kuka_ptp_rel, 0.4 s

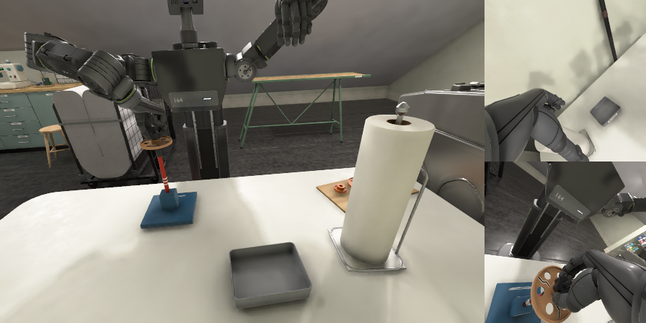R joints 108 32 -109 93 142 -81 -94, 430 -75 278, 0 0 -100, -82 58 0, 23, tips 13 21 104, 20 57 105, 5 56 105, -8 36 47, -18 35 42. L joints -14 131 37 102 111 -66 37, 495 280 499, 0 0 -100, -100 0 0, 81, tips 13 10 103, 18 -89 104, 3 -90 105, -11 -90 102, -24 -88 86. Torso joints 703. Base. Camera 1049 160 487, -89 2 -45, 5 100 -4

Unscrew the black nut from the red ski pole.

R: PTP_REL {A1 0.61, A2 1.63, A3 -0.49, A4 1.77, A5 0.06, A6 3.40, A7 4.26}
R: GRIP(27.7)
R: SET_thumb({thumb_x 1.2, thumb_y -7.9, thumb_z 1.0})
R: SET_index({index_x 0.6, index_y 6.3, index_z 0.8})
R: SET_middle({middle_x 0.2, middle_y 6.3, middle_z 1.4})
